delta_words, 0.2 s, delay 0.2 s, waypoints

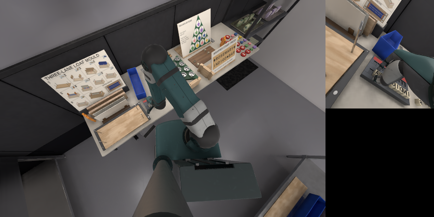R -111 854 377, -12 99 -4, -51 -2 86, 9, tips 15 31 124, 16 64 125, 7 45 62. Base. Head -3 68. Camera 893, 0 93 37, 100 0 0

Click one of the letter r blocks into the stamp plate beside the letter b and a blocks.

R up 3 tipaway 0 open 7t500494500i500504500m499498510 B500500500
